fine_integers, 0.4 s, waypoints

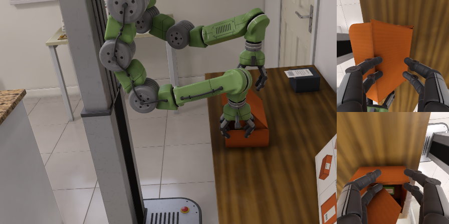R 392 -138 85, 2 30 -95, -100 6 0, 49, tips 18 -33 147, 18 33 147, -18 33 147, -18 -33 146. L 458 15 195, -9 1 -100, 99 -6 -9, 47, tips 19 32 147, 18 -31 146, -18 -31 146, -18 32 147. Base. Camera 277 -1321 849, -9 87 -49, 99 5 -11
39192,-13794,8513,-19914,21168,3056,4943,1847,-3288,14669,1842,3255,14662,-1842,3324,14661,-1842,-3303,14638,45780,1463,19530,-22342,-21063,912,4711,1850,3197,14661,1842,-3114,14643,-1842,-3109,14638,-1842,3176,14678,0,0,0

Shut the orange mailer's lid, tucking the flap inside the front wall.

39124,-13800,7413,-19983,21309,2869,4972,1803,-3210,14699,1842,3285,14667,-1842,2394,14718,-1842,-3071,14699,41847,1739,18349,-22676,-21394,267,4978,1850,3223,14696,1842,-3413,14688,-1842,-3261,14693,-1842,3172,14684,-4,5,1
